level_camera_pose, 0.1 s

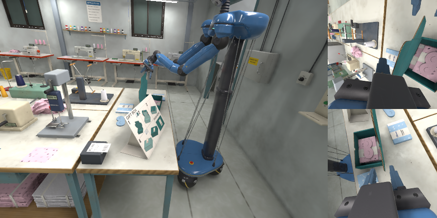R -148 433 1653, -6 79 -61, -99 0 10, 41. L -195 337 1504, -63 77 7, 77 64 -7, 0. Base. Camera 1487, 3 44 90, 100 -7 0
R463608663494579439401500510041 L451584626437577507577564493000 B500500500

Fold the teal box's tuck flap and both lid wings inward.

R463609663494579439401500510041 L451585626437577507577564493000
